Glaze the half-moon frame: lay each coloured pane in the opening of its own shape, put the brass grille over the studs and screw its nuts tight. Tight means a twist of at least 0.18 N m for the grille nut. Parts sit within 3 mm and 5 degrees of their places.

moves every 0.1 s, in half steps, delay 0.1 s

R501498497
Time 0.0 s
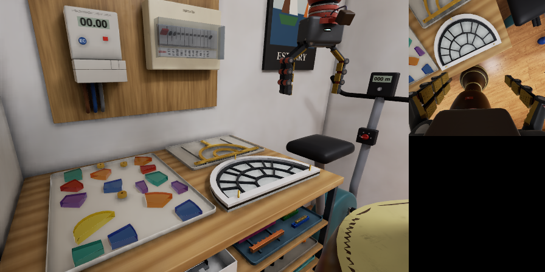C517 R571512396500600500599500516132e572386307

B501500503
B502500512
R502496499 B505501523
B508502535
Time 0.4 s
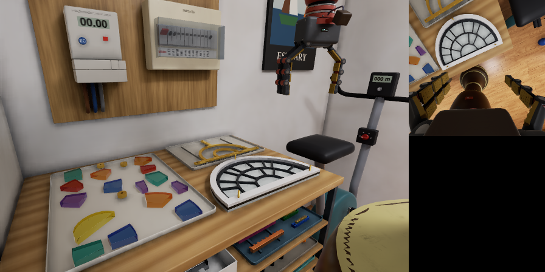C517 R567512397500600500598500519132e571386308

B510502547
B512503557
B514504565
B515504572
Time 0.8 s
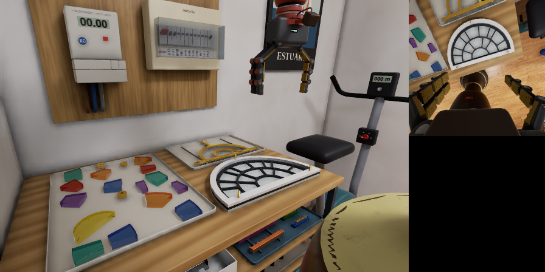C517 R546512399500600500594500534132e563386312

B516504578
B517504581
B517504582
B517504582
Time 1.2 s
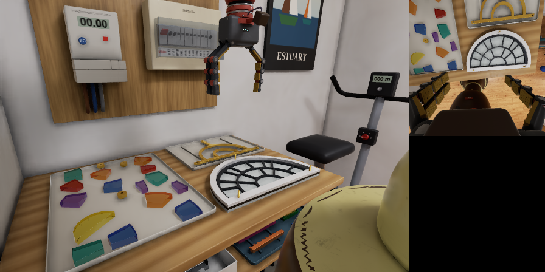C517 R510512395500600500582500557132e551386315

B516505579
B516504575
B515504569
B513503561
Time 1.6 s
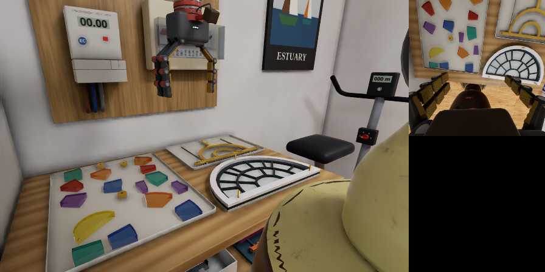C517 R485512386501600500570500571132e539386315

B510503551
B508502541
B506501530
B504500517
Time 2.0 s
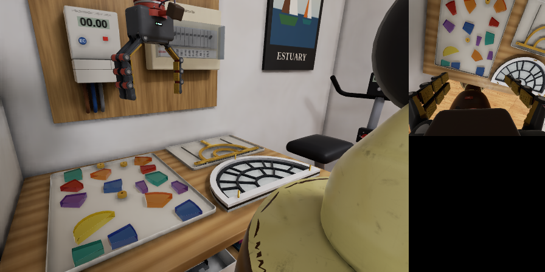C517 R470512377501600500560500580132e533386314

hold
hold
hold
hold
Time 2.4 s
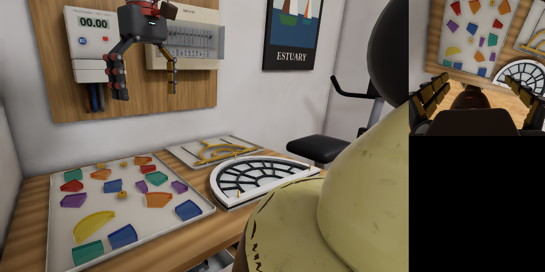C517 R470512377500600500560500580132e532386314

hold
R501524502500492500460
R500552504500484500460
R502586508500476500460
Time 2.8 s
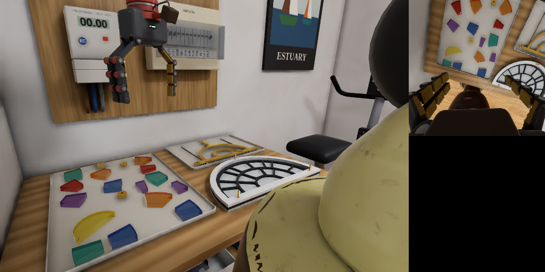C517 R469517377501600500555500583132e529387317

R501604511500470500500
R501618511501466502500
R500620509501464502460
R500620509501464502460
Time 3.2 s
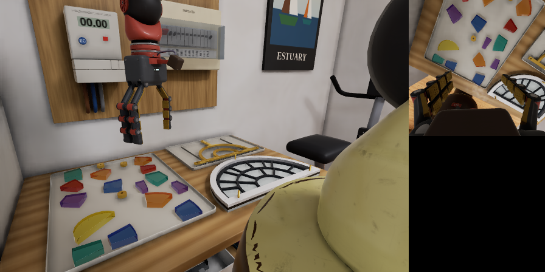C517 R469541380501600499534501594112e519396328

R501618511501466502460
R501616511502466504463
R500608509502468504500
R501586506501474502500
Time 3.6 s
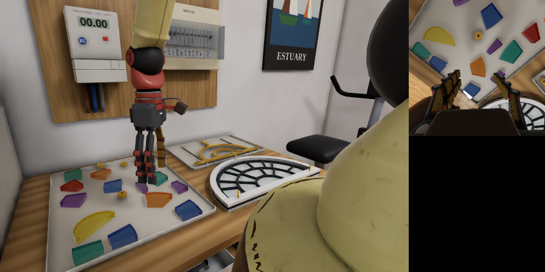C517 R468568382501600499508501600070e508408341

R500558504503482501500
R503526501
R502506499
R502496499501500502500
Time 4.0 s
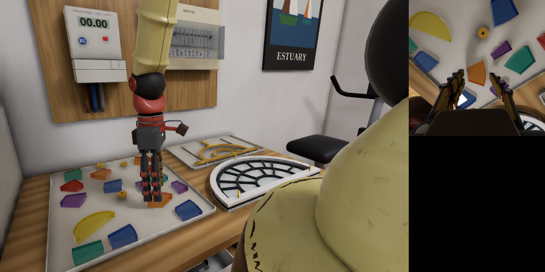C517 R468574382501600500503500600066e504413344

hold
hold
hold
hold
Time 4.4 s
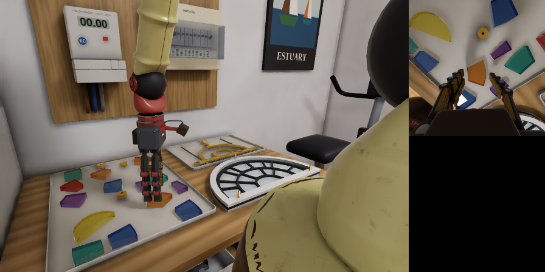C517 R468574382500600500502500600066e504413345

hold
R504494498
hold
hold
hold
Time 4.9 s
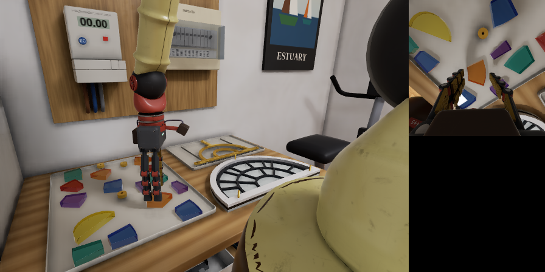C517 R469574382500600500502500600066e505413344

R500516500
R500530500500498500481
R501524497
R502506499
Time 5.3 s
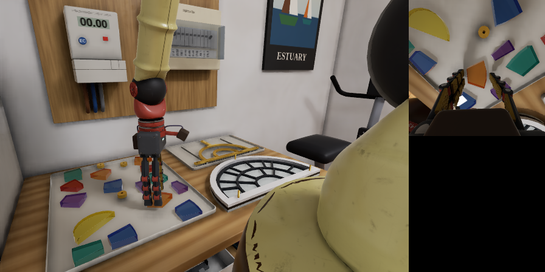C517 R468578382501600500502500600066e503416346

hold
R504496498
hold
hold
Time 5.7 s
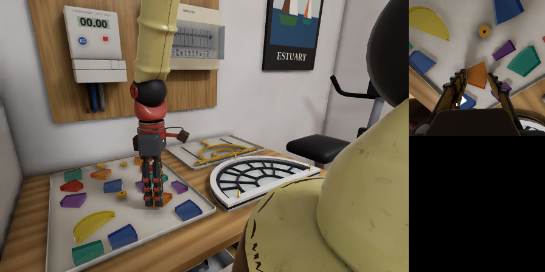C517 R469578382500600500502500600052e503416346

hold
R503494501
R508472502
R521450509500496500500
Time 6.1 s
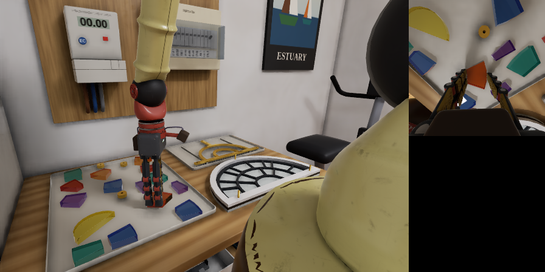C517 R469575383500600500501500600052e504415346

R554450528500488500500
R592468544500482500500
R613486558500478500500
R619494561502476499500
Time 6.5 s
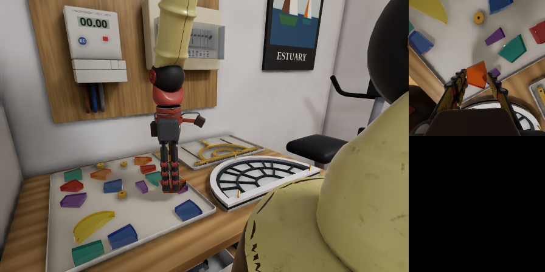C517 R488570392499600499488500599052e515410347

R621498560501476497500
R621498560501476497500
R619498561501474497500
R619498561501474497500
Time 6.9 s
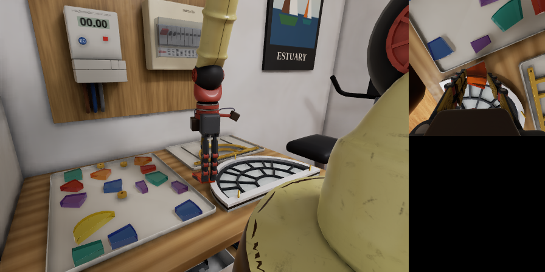C517 R512570405499600499470501595052e529410355

R620498558501476497500
R620496558503476496500
R614496557504476498500
R603496552502478499500
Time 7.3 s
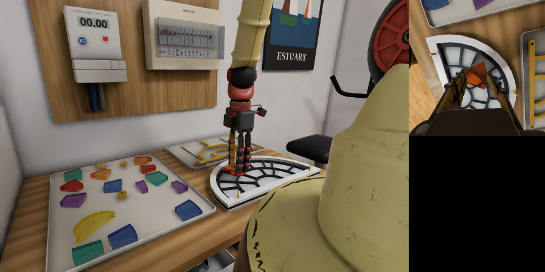C517 R536570418499600500454500589052e542412361

R581500541501482497500
R555504527501488497500
R527502513
hold
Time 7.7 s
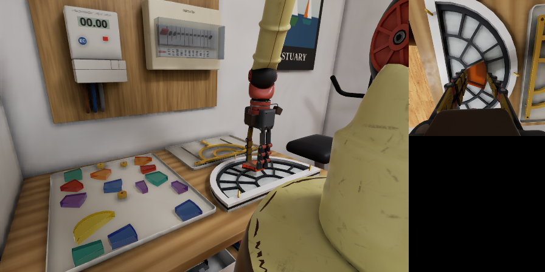C517 R546571423500600499448500585052e549414365

hold
R501496497
R502498499
R500510500502498499500
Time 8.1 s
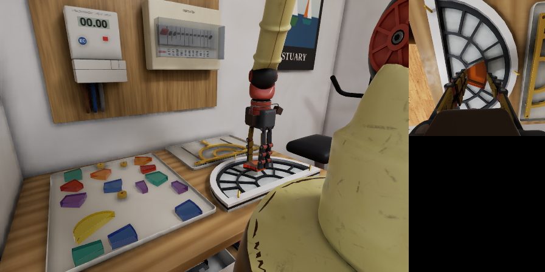C517 R546571423500600500448500585052e549414365

R499524498
R498526496
R499516498
hold
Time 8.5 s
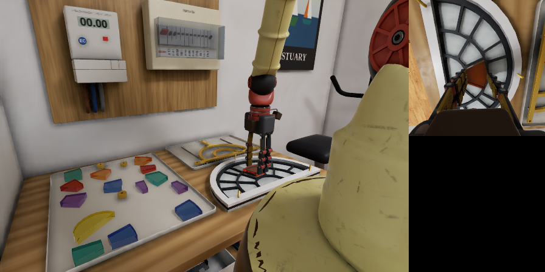C517 R546576423501600500447500585052e549418368

R501498497
hold
hold
hold
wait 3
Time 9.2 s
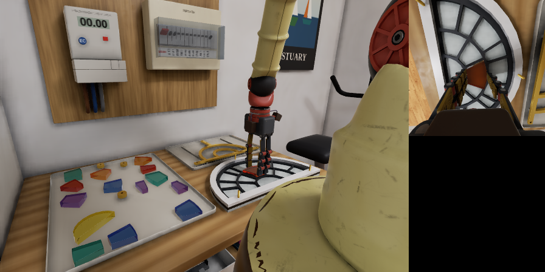C517 R546577423501600500447500585052e549418368

R500498496
R500502496500500500514
R501502497500500500507
R499498498
hold
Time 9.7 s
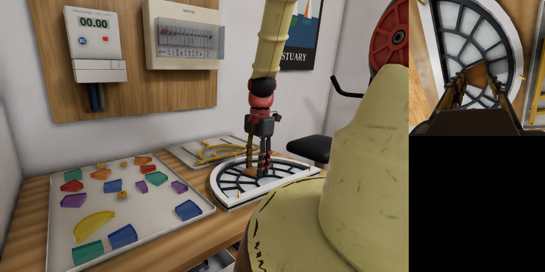C517 R546577423501600500447500585059e549418368

hold
R501496497
R498494496
R486480496500502500500
R466468496501506502507
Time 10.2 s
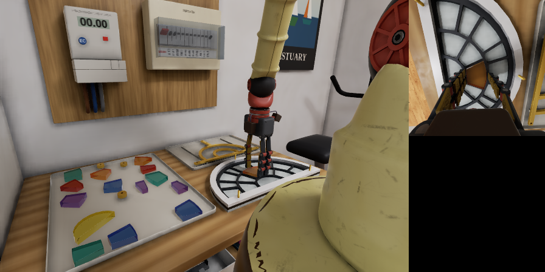C517 R544575423501600500448500585059e548417368

R429472495503514501500
R395486490503520501500
R374494490504522503500
R371496492502522504500
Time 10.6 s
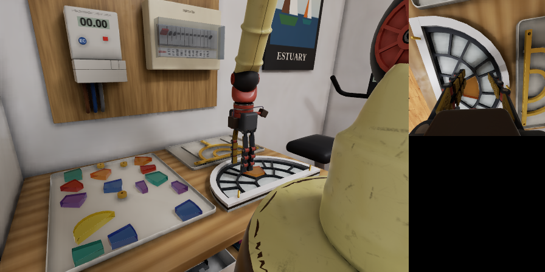C517 R522573422500600502460498592063e537415364

R373498491503522505500
R371496492503524505500
R371496492503524505500
R370496490503524505500
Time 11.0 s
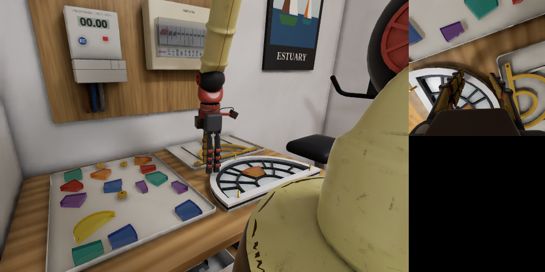C517 R495573420499600504477496597066e523417362

R370498490503522505500
R372498489503522505500
R371496492503522505500
R371496492503524505500
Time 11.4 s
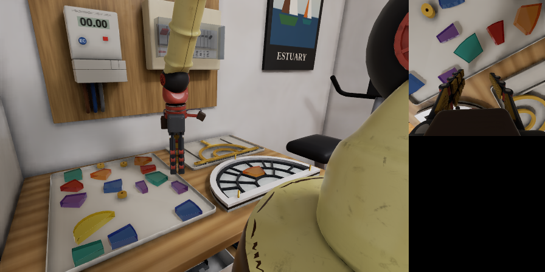C517 R471573419498600506491493599066e509421360

R370496490501524506500
R370498490501522506500
R371496492503522505500
R373498491503524505500
